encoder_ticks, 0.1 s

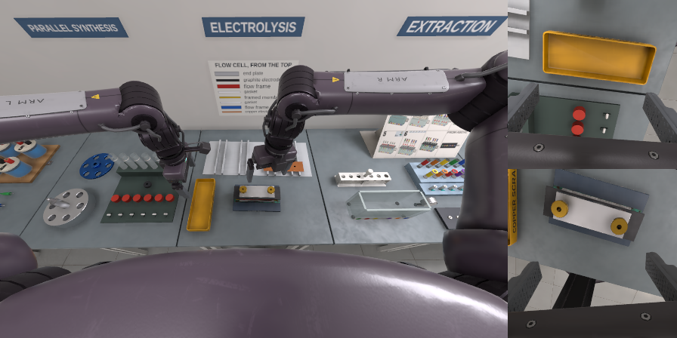R joints 103 29 -102 112 -73 12 155, 403 -41 1081, -6 13 -99, 31 -94 -15, 110. L joints 110 53 -116 122 -76 5 70, 400 215 1056, 0 0 -100, -100 -6 0, 110. Torso joints 850. Base. Head 0 57. Camera 126 1 1547, 54 0 -84, 0 -100 0
3216,2378,888,3322,1214,2189,3815,110,3302,2654,731,3435,1186,2105,2843,110,850,0,0,2048,2049,2700

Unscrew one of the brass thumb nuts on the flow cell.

3266,2344,836,3317,1217,2190,3832,110,3304,2655,732,3436,1184,2108,2843,110,848,0,0,2048,2050,2698
